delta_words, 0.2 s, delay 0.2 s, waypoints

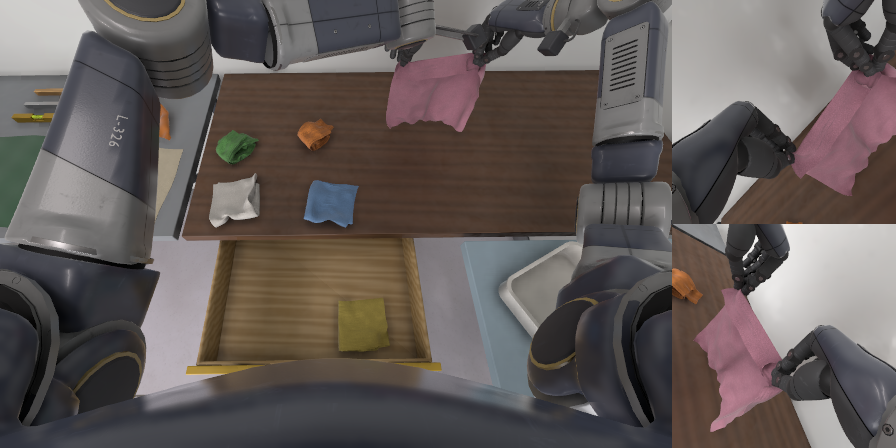R 308 362 577, -6 95 30, -68 -26 69, 0, tips 17 42 125, 22 49 125, 8 52 127, -13 47 121, -28 49 109. L 147 361 577, 3 95 32, -28 32 -91, 0, tips 14 -41 124, 21 -51 126, 4 -46 125, -12 -47 122, -27 -49 109. Base. Head 0 63. Camera 1412, 0 89 45, 100 0 0

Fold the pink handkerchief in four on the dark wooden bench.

R down 16 away 6 tipaway 2 cw 1 tipright 3t504540476i497479489m496486492r500501501l500501500 L down 15 away 6 tipaway 1 tipleft 1t506460477i497524488m501510494r500499500l500499500 B500500500 E500500
